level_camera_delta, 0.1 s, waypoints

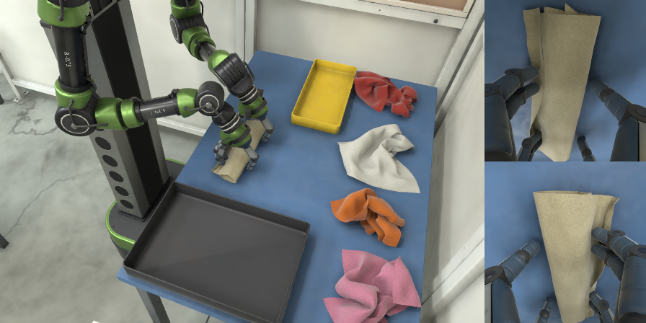R -18 874 755, 0 100 0, -92 0 39, 65, tips 0 -42 145, 12 40 147, -12 41 147. L 31 874 870, 0 100 0, 92 0 -40, 65, tips 0 42 146, 12 -41 146, -12 -40 146. Base. Camera 892, 0 75 66, 100 0 0

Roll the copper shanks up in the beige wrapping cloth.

R499499499500500500491t500505500i500495500m500495500 L500500500500500500491t500495500i500505500m500505500 B500500500
